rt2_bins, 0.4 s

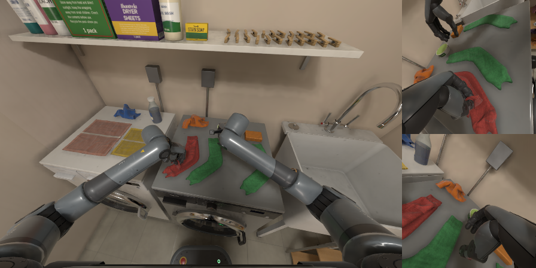R 599 -108 958, 0 1 -100, 100 2 0, 37, tips 16 20 123, 26 74 125, 6 74 125, -15 74 121. L 493 121 903, -15 17 -97, -62 75 23, 0, tips 17 -45 120, 25 -60 125, 6 -58 124, -13 -53 121. Base. Head 0 46. Camera 130 1 1477, 70 0 -72, 0 -100 0

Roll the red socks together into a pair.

0 128 128 128 128 128 128 155 128 128 128 128 128 128 128 128 128 128 128 128 132 123 122 157 151 128 255 128 128 128 128 128 128 128 128 128 128 128 128 128 128 128 128 128
